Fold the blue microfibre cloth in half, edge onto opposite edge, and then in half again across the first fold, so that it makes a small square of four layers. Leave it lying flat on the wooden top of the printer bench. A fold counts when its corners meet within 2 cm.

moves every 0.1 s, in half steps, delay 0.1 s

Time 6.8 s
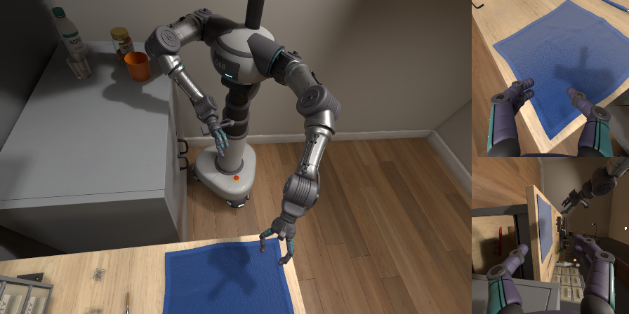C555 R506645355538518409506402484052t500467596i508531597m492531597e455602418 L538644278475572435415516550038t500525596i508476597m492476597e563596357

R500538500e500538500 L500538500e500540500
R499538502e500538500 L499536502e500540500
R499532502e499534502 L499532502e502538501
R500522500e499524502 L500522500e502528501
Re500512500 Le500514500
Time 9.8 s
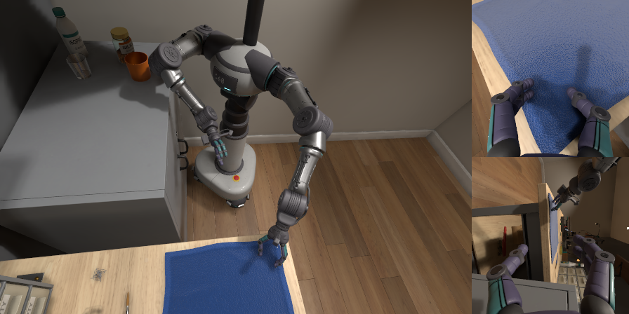C555 R506657355538518409506402484052t500467596i508531597m492531597e455613419 L541666281475572435415516550038t500525596i508476597m492476597e566612357

L502514501502500501500
L502498501t500501501
L503498499501500498500
L501500498
Lt500501501
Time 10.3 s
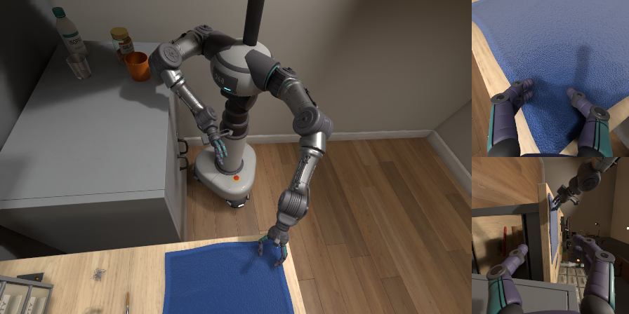C555 R506657355538518409506402484052t500467596i508531597m492531597e455613419 L541667281474572435415515550038t500525596i508476597m492476597e566612357

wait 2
L500502500t500501500
Lt500498500i500502500m500502500
Lt500494500i500505500m500505500
hold
Lt500494500i500505500m500505500
L502502501t500494500i500505500m500505500
Lt500494500i500505500m500505500
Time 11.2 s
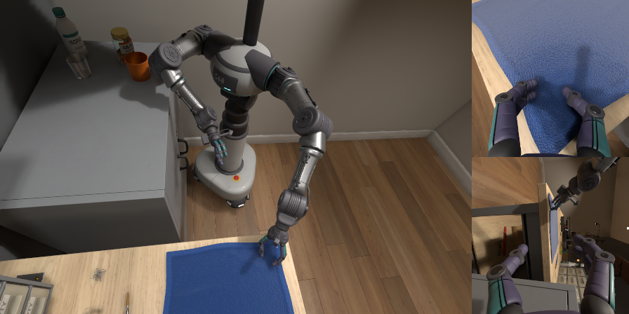C555 R506657355538517409506402484052t500467596i508531597m492531597e455613419 L541667281474572435415515550027t500519597i508481597m492480597e566612357

Lt500494500i500505500m500505500
Lt500494500i500505500m500505500
Lt500494500i500505500m500506500
Lt500493500i500505500
Lt500493499i500505500m500507499
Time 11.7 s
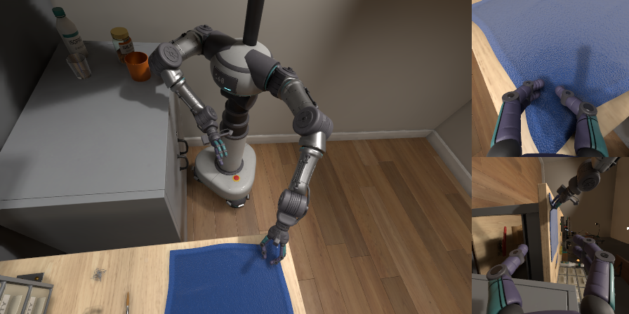C555 R506657355538517409506402484052t500467596i508531597m492531597e455613419 L542667281475572435415516550013t500511597i508488597m492484597e566612357

Lt500493499i500505500m500507499
Lt500494499i500505500m500507499
Lt500495500i500505500m500507499
Lt500495500i500506500
Lt500496500i500506500m500507499
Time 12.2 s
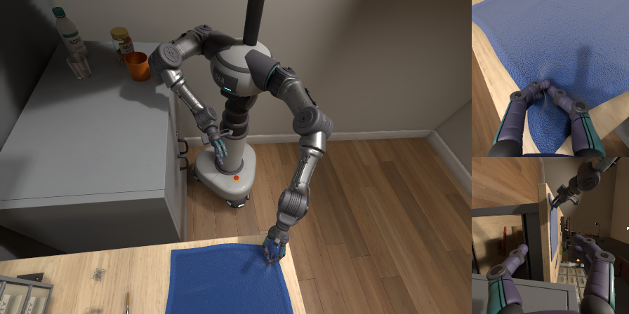C555 R506657355538517409506402484052t500467596i508531597m492531597e455613419 L542667281475572435415516550000t500502596i508495597m492487597e566612357

Li500506499
Lt500498499m500503499
Lt500484489i500514492m500514494
Lt500473477i500523484m500524487
Lt500470466i500528476m500530480
Lt500476472i500521481
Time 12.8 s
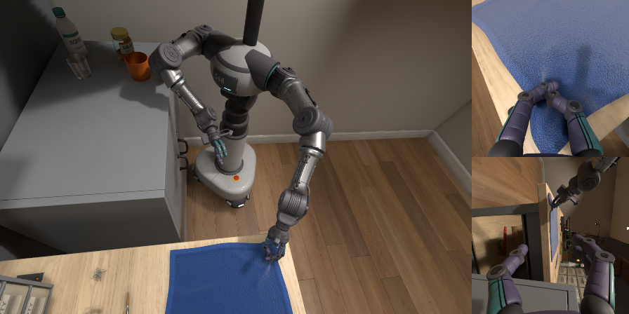C555 R506657355538517409506402484052t500467596i508531597m492531597e455613419 L542667281475572435415516550000t500488589i508508592m492497594e566612357

Lt500489488i500511491m500514491
Lt500498501i500504499m500505499
Lt500499503
Lt500499502i500506497m500506497
Lt500497499i500508494m500508495
Lt500497497i500508493m500508494
Lt500496495
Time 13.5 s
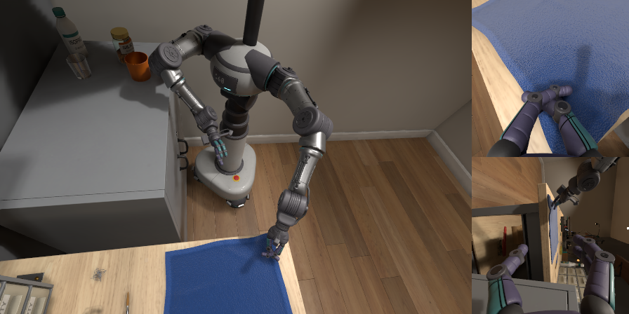C555 R506657355538518409506402484052t500467596i508531597m492531597e455613419 L541667281475572435415515550000t500477581i508518586m492510588e566612357

hold
Lt500497496
hold
Lt500497497
Lt500497498
hold
hold
Lt500497496
hold
hold
hold
Lt500497497
Lt500497498
hold
hold
hold
Lt500497496
hold
Lt500496496
Lt500497497
Lt500497498
hold
hold
Lt500497496
hold
hold
Lt500497497
Lm500506495
Lt500497498
hold
Lt500497497
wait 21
L497492501505500498500t500497498m500506496
L496484503510500498500t500504504i500497501m500498501
L494482508513502495500t500521513i500475510m500480508
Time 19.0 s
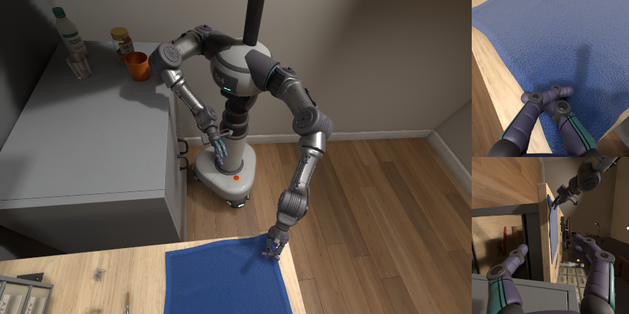C555 R506657355538518409506402484052t500467596i508531597m492531597e455613419 L541666281475573436415515551000t500477580i508518586m492511587e566612357

L489486513518502495500t500540516i500458511m500466509
L486490515521502494500t500548515i500461510
L484494519521502493500t500529511i500480506m500486505
L488496514513502495500t500503502i500503501m500507501
L496500505t500494500i500507500m500509500
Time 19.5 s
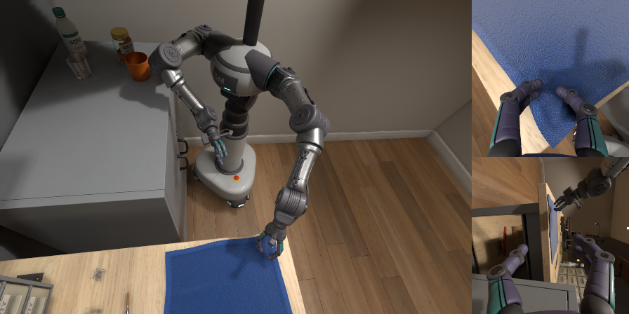C555 R506657355538518409506402484052t500467596i508531597m492531597e455613419 L538663285478584450417510554022t500516596i508483597m492482597e563610357

L500510500t500499499i500502499m500502499
L500518500t500506499i500494499m500494499
L500518500t500510499i500490499m500490499
L500514500t500511500i500489500m500489500
Lt500512500i500488500m500488500
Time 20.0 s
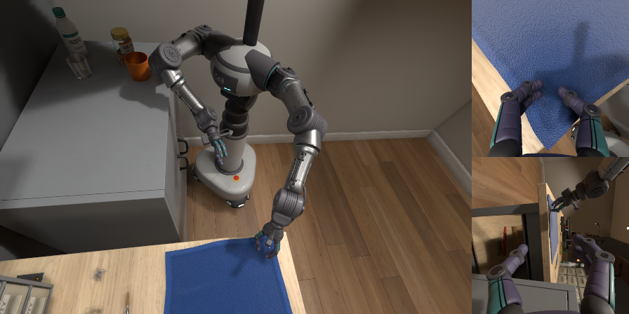C555 R506657355538518409506402484052t500467596i508531597m492531597e455613419 L538666285478585451417510555020t500516596i508485597m492485597e562612357

Lt500515500i500488500m500483500
Lt500514500m500483500
Lt500514499m500486499
Lt500512499m500490499
Lt500510499m500495499
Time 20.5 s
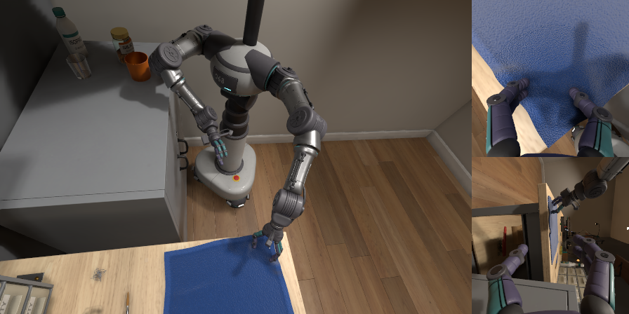C555 R506657355538517409506402484052t500467596i508531597m492531597e455613419 L538667285478584451417510555050t500529596i508470597m492467596e562612357

Lt500507500m500502500
L502504501501500498500t500499501i500502500m500504501
Lt500489501i500507500m500509501
Lt500481499i500512499m500512501
L500504500t500477497i500514498m500515500
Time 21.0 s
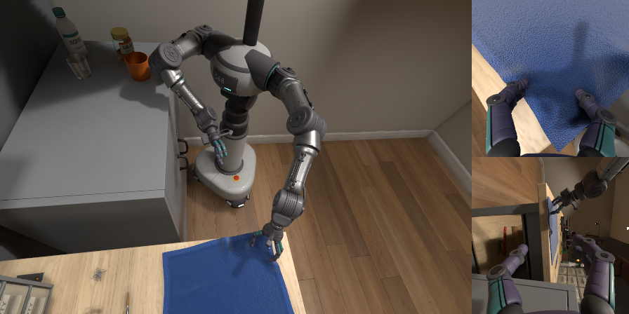C555 R506657355538517409506402484052t500467596i508531597m492531597e455613419 L538667285478585452417509555054t500534595i508472597m492467596e562612356

Lt500484497i500509498m500511499
Lt500490498i500508499m500510498
Lt500497500m500508499
Lt500500501i500502501m500505500
Lt500502502
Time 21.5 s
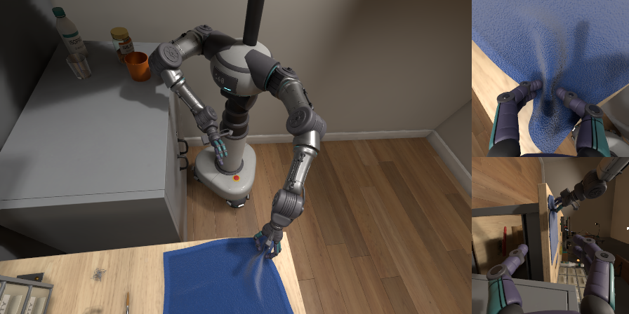C555 R506657355538517409506402484052t500467596i508531597m492531597e455613419 L538667285478585451417510555017t500512593i508487595m492480596e562612356

Li500500501
Lt500504502i500497501m500501501
Lt500508501i500493501m500498501
Lt500511501i500490501m500496501
L500504500t500510501
Lt500509501m500495501
Lt500508501
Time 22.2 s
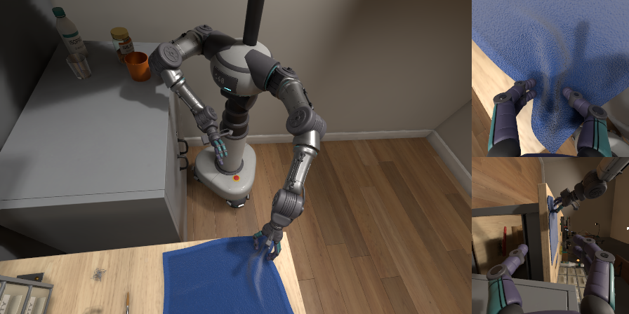C555 R506657355538517409506402484052t500467596i508531597m492531597e455613419 L538667285478585451417510555031t500520595i508478597m492479597e562612356

Lt500508501m500496501
Lt500505501i500501500m500499500
Lt500501501m500501500
Lt500494499i500505499m500505499
Lt500488497i500509498m500510498
Lt500483495i500513497m500514497
Lt500481493i500515496m500517496
Lt500489496i500510497m500513497
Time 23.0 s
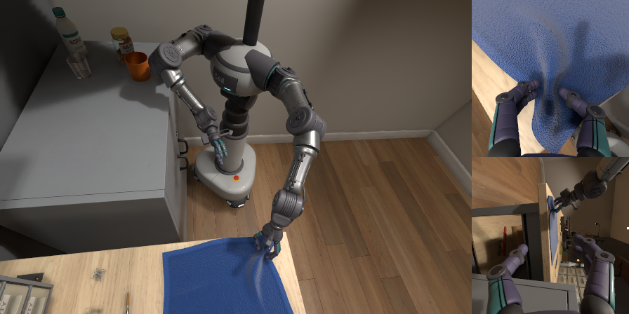C555 R506657355538517409506402484052t500467596i508531597m492531597e455613419 L538667285478585451417510555018t500513593i508485595m492483596e562612356

Lt500497500i500504499m500507499
Lt500500502i500502501
Lt500502502i500500501m500501501
Lt500506503i500498502m500498502
Lt500508503i500496501m500496502
Lt500504502i500499501m500498502
Lt500499500i500502500m500499501
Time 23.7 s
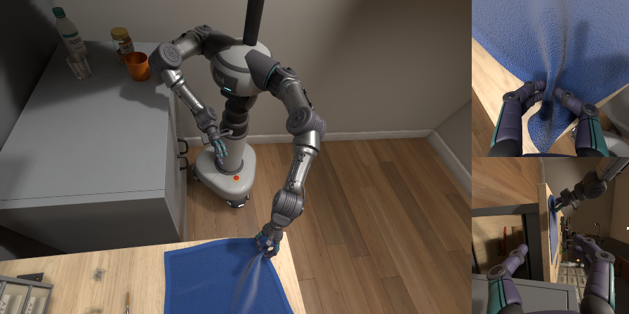C555 R506657355538517409506402484052t500467596i508531597m492531597e455613419 L538667285478585451417510555010t500510594i508489596m492490595e562612356

Lt500492497i500507498m500504500
Lt500486493i500512495m500509497
Lt500483491i500514494m500513495
Lt500484491i500514494m500514495
Lm500513495
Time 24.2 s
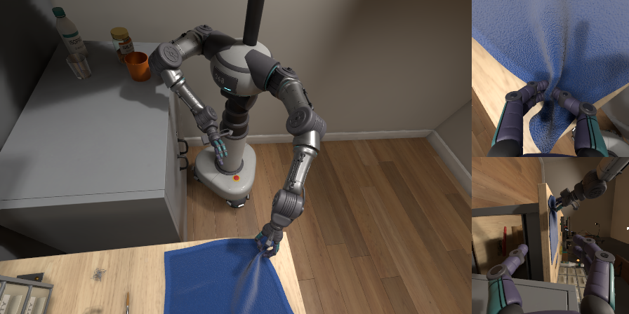C555 R506657355538517409506402484052t500467596i508531597m492531597e455613419 L538667285478585451417510555002t500505593i508493595m492493595e562612356

Lt500484490i500515493m500514494
Lt500483489i500515492
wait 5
L495494515504494500500
L490486529509488500500
L486482538512482499500
L485484544513476500500
L482488551514474498500
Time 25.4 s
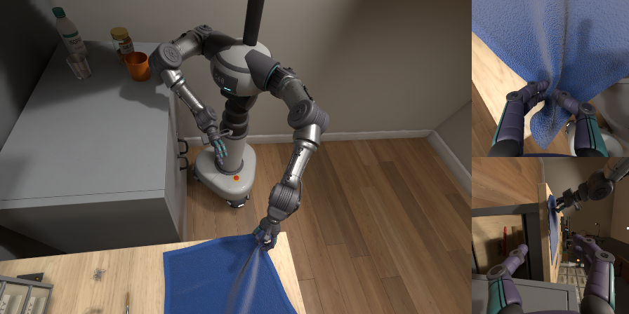C555 R506657355538518409506402484052t500467596i508531597m492531597e455613419 L536665290482587455413507548001t500505593i508493595m492493595e561605358

L477490556516474499500m500514493
L475492555516472499500
L475494555517472497500e472468517
L472494553517472497500
L467494549516472499500
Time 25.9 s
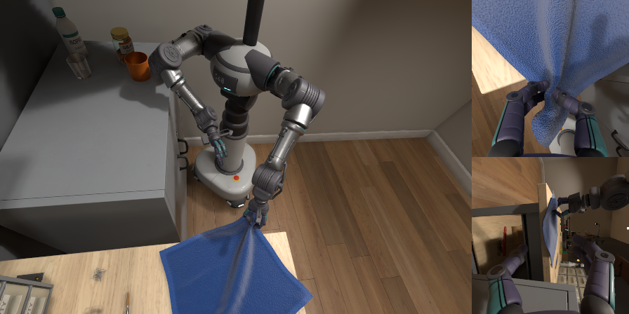C555 R506657355538517409506402484052t500467596i508531597m492531597e455613419 L530663305494593465403503526001t500505593i508493595m492493595e553594363

L466496548516474499500
L464498547516474499500
L465498545516474499500i500515492
L466498541516476499500
L478498527509486500500
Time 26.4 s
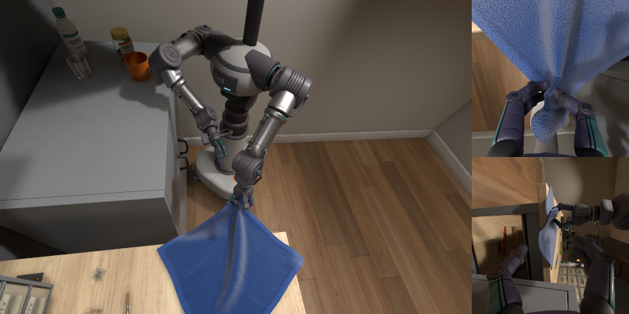C555 R506657355538518409506402484052t500467596i508531597m492531597e455613419 L520662319503598480400503499001t500505593i508493595m492493595e542589367

hold
L500500500500498500500
hold
hold
hold
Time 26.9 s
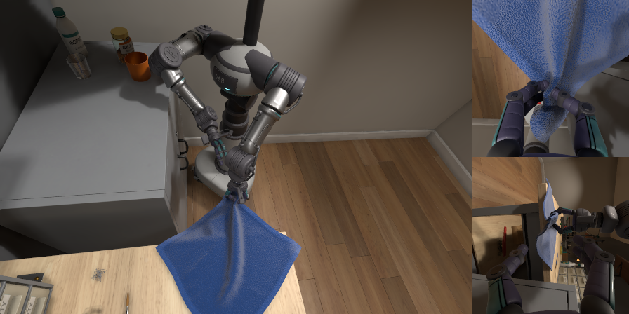C555 R506657355538518409506402484052t500467596i508531597m492531597e455613419 L518662321504598483400503494001t500505593i508493595m492493595e541589368

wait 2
R504500491504502487500t500504500i500497500m500497500
R509502482506506474500t500506500i500496500m500496500
R509502478509508469500i500495500m500495500
R511502477509508469500i500495500m500495500
R511502477509506469500t500503500i500495500m500495500
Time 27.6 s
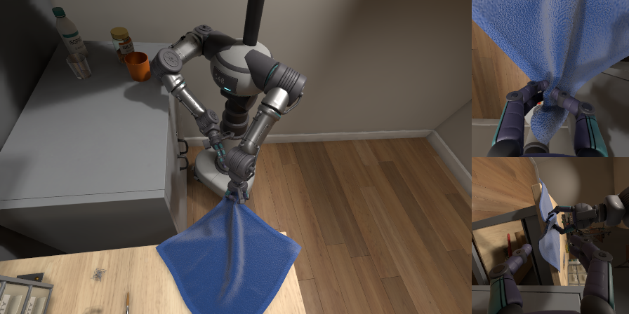C555 R508657351537515408487403479043t500473596i508527597m492527597e456618418 L518662321504598483400503494001t500505593i508493595m492493595e541589368

R509502478509506469500i500498500m500498500
R509502478509508469500t500512498i500491499m500491499
R511502478509508469500t500502500i500498500m500498500
R511502478509506469500t500507499i500494499m500494499
R511502478509506469500t500498501i500501500m500501500
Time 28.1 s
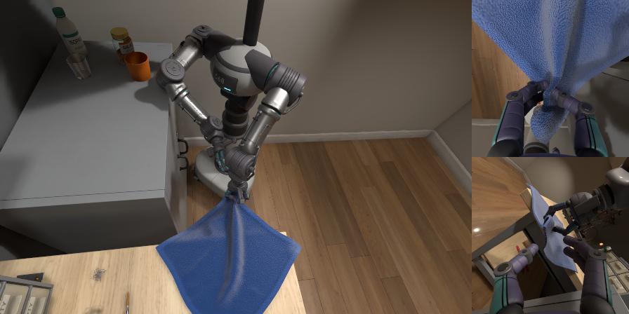C555 R511658344535512407458413473029t500480596i508520597m492520597e458626417 L518662321504598483400503494001t500505593i508493595m492493595e541589368

R511502477506506474500
R511502472505504480500
R510502469503502488500
R511502468
R513504464
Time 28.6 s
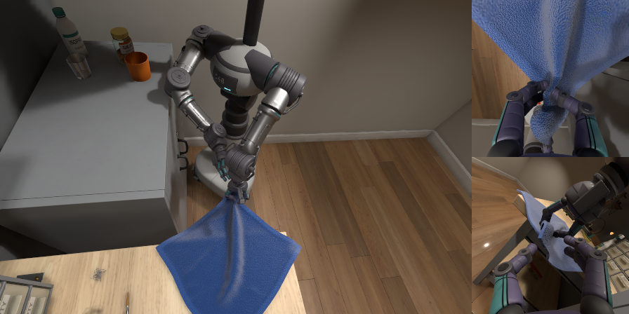C555 R514658337534511406442424470031t500478596i508521597m492521597e463632415 L518662321504598483400503494001t500505593i508493595m492493595e541589368

R514504467
R507502481
R503500495
hold
Rt500502500i500499500m500499500
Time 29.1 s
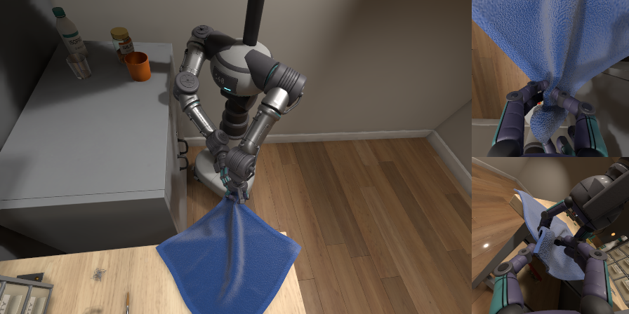C555 R516659331534511406442424470031t500478596i508521597m492521597e471635414 L518662321504598483400503494001t500505593i508493595m492493595e541589368

Rt500506500i500495500m500495500
hold
Rt500506500i500495500m500495500
Rt500506500i500495500m500495500
Rt500506500i500495500m500495500
Rt500506500i500495500m500495500
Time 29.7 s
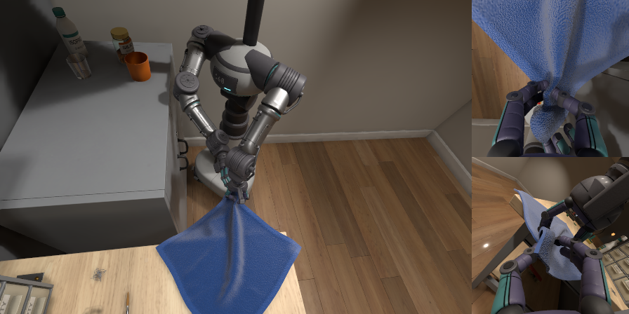C555 R516659331534511406442424470018t500486596i508515597m492515597e471635414 L518662321504598483400503494001t500505593i508493595m492493595e541589368

Rt500506500i500495500m500495500
Rt500506500i500495500m500495500
Rt500506500i500495500m500495500
Rt500506500i500495500m500495500
Rt500506500i500495500m500495500
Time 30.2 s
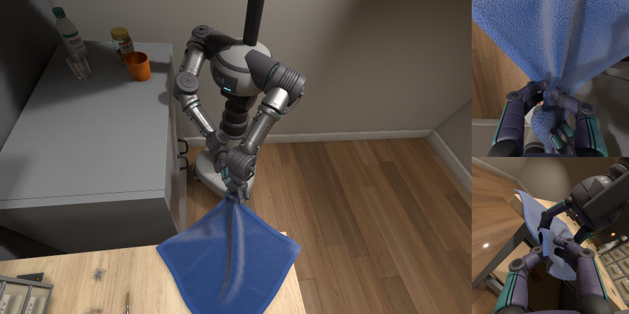C555 R516659331534511406442424470001t500495597i508508597m492508597e471635414 L518662321504598483400503494001t500505593i508493595m492493595e541589368

Rt500506499i500494500m500494500
Ri500493499m500493499
Rt500503498i500492499m500492499
Rt500504498i500491498m500491498
Rt500516492i500488494m500488494
Rt500526483i500482489m500482489
Rt500532475i500477484m500477484
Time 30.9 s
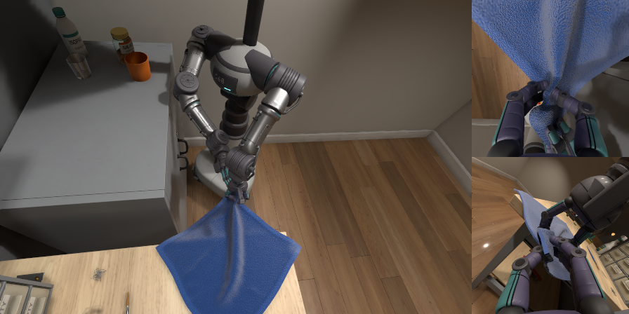C555 R516659331534511406442424470000t500495598i508504598m492504598e471635414 L518662321504598483400503494001t500505593i508493595m492493595e541589368

Rt500530476
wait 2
Lt500485491i500513493m500512494
Lt500495497i500505498m500504498
Lt500507502i500494501m500494501
Lt500512503i500491502m500491502
Lt500513502i500490501m500490501
Lt500508502i500494501m500494501
Lt500502500i500498500m500498500
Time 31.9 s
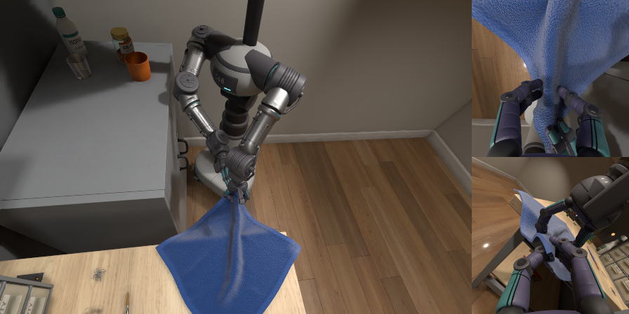C555 R516659331534511406442424470000t500497598i508504598m492504598e471635414 L518662321504598483400503494023t500517596i508484597m492484597e541589368

hold
L501488498498504499500t500503500i500496500m500497500
L503466495496512500500t500507500i500493500m500493500
L508458493490518502500t500503500i500497500m500497500
L516466490488524503500t500504500i500496500m500496500
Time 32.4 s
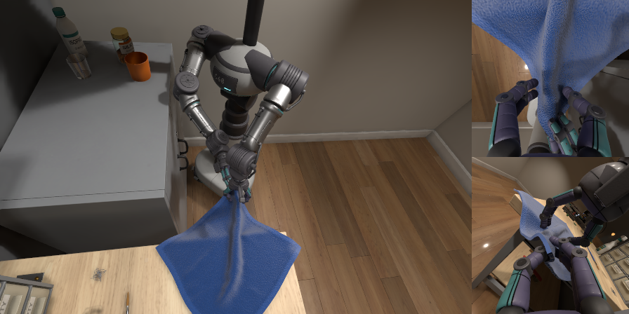C555 R516659331534511406442424470000t500497598i508504598m492504598e471635414 L519657320503598480400503500031t500521596i508480597m492480597e542587369

L523476489486528502500t500504500i500495500m500495500
L529486487484530501500e543488503
L534492485484532501500m500497500e547492500
L536496486484532501500e546494502
L536496486482532500500
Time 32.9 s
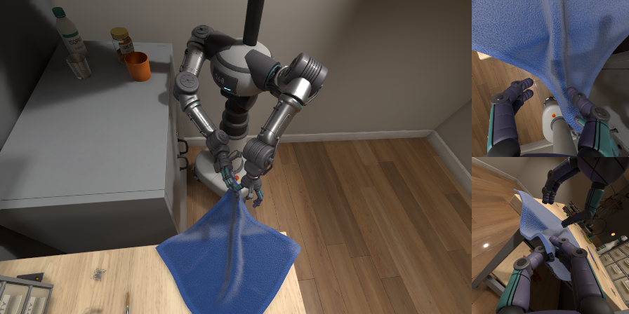C555 R516659331534511406442424470000t500497598i508504598m492504598e471635414 L526653316494594467404503527040t500526596i508475597m492475597e552583371

L536494486481534502500
L536494486483534503500
L536496486484532501500
L534496485484532501500
L536496486484532501500
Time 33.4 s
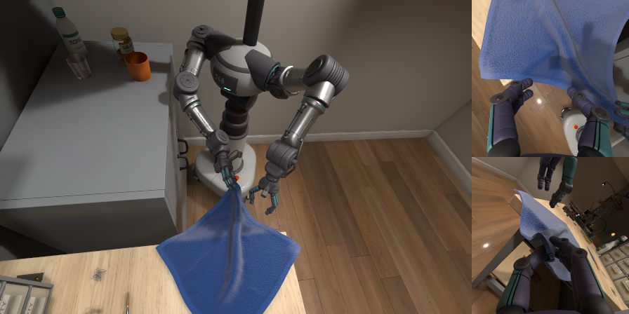C555 R516659331534511406442424470000t500497598i508504598m492504598e471635414 L535651312481588456416509554040t500526596i508474597m492475597e566583371

L536496486482530500500
L534498485479528497500
L531502486478524491500
L532508489473518487500
L531510491470514483500
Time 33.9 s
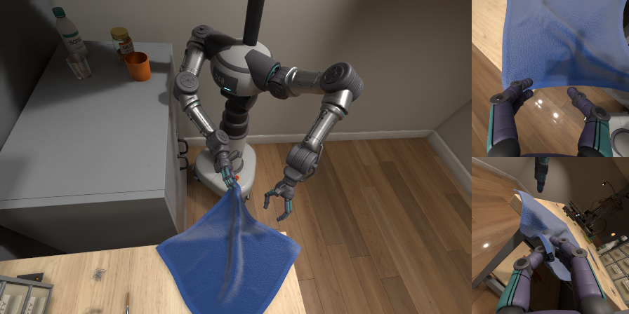C555 R516659331534511406442424470000t500497598i508504598m492504598e471635414 L545652308472578445435527571040t500526596i508474597m492475597e578587373

L529510492471512481500
L529510492473512482500e393472490
L527510491472512484500
L527508491470514483500
L528508489469514482500
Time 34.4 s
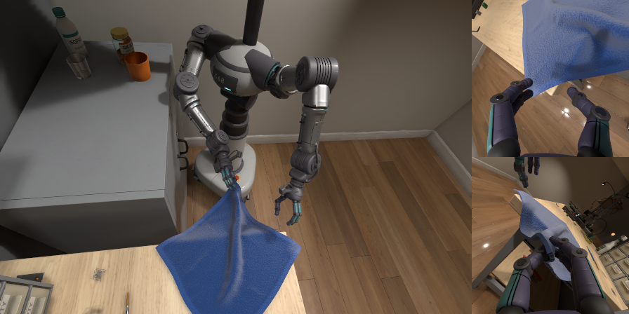C555 R516659331534511406442424470000t500497598i508504598m492504598e471635414 L553654306476566428450555567040t500526596i508474597m492475597e556583370

L530510488469512482500
L529510490469512482500
L529510490470514483500
L529510490471514481500
L529512490471512481500
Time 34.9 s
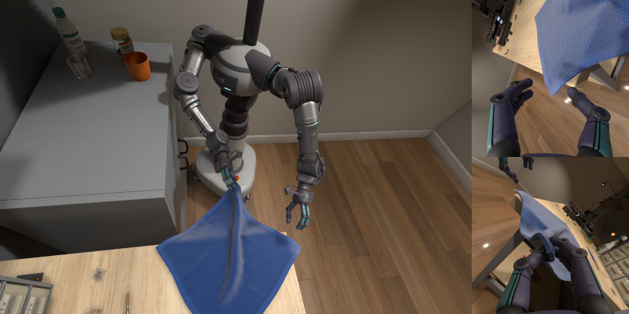C555 R516659331534511406442424470000t500497598i508504598m492504598e471635414 L561657303476549416467577555040t500526596i508474597m492475597e552589365

L524512492470512483500
L519514494470512483500
L512518497470512483500
L507518499470514483500
L504520500471514481500e502550483
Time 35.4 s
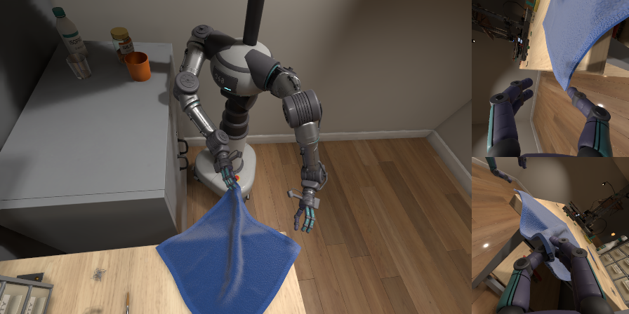C555 R516659331534511406442424470000t500497598i508504598m492504598e471635414 L566661301471527408489595531040t500526596i508474597m492475597e555603359

L502520501471512481500
L502520501469512482500
L504516502476510486500
hold
hold
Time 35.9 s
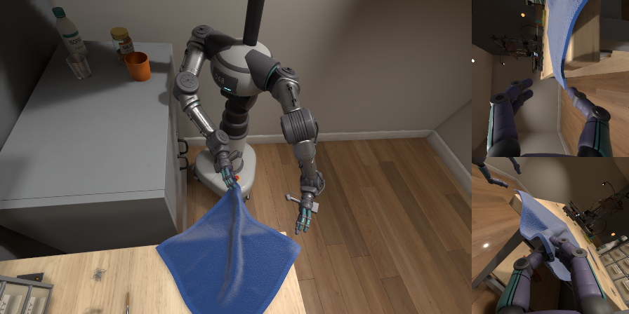C555 R516659331534511406442424470000t500497598i508504598m492504598e471635414 L567665301466511407504599510040t500526596i508474597m492475597e556613356

hold
hold
L497518488t500498500i500502500m500502500
L493532474499500502500t500497500
L490526466t500488498i500509499m500509499
L488510465t500498500i500503500m500502500
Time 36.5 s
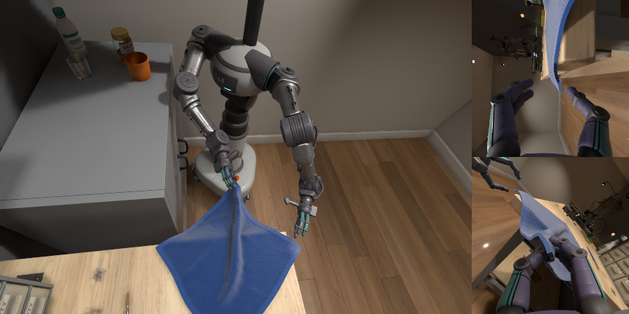C555 R516659331534511406442424470000t500497598i508504598m492504598e471635414 L566669298465510407504599510038t500524596i508475597m492476597e557617355

L486502464
L487500467
L492500480i500499500
L496500494t500501500
hold
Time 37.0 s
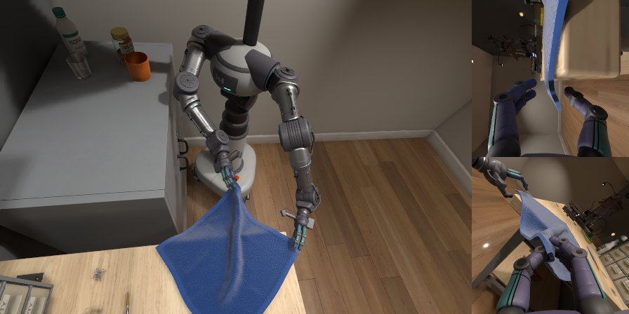C555 R516659331534511406442424470000t500497598i508504598m492504598e471635414 L563670289465510407503599510032t500522596i508479597m492478597e556621355

Lt500498500i500502500m500502500
Lt500495500i500505500m500505500
Li500505500
Lt500495500i500505500m500505500
Lt500495500i500505500m500505500
Lt500495500i500505500m500505500
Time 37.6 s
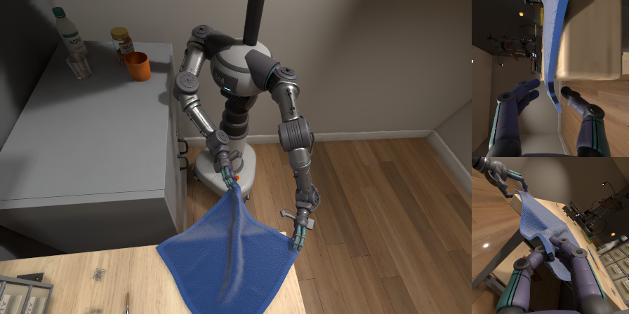C555 R516659331534511406442424470000t500497598i508504598m492504598e471635414 L563670289465510407503599510023t500518596i508483597m492483597e556621355

Lt500495500i500505500m500505500
Lt500495500i500505500m500505500
Lt500495500i500505500m500505500
Lt500495500i500505500m500505500
Lt500495500i500506500m500505500
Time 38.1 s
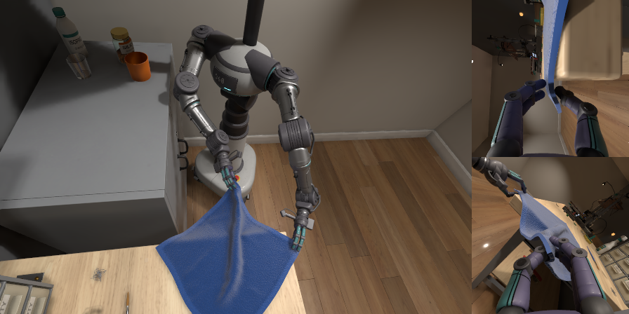C555 R516659331534511406442424470000t500497598i508504598m492504598e471635414 L563670289465510407503599510009t500510596i508490597m492490597e556621355

Lt500495500i500506500m500505500
Lt500495500i500507499m500505500
Lt500494500i500508499m500506500
Lt500492499i500509498m500507499
Lt500496498i500505498m500508499
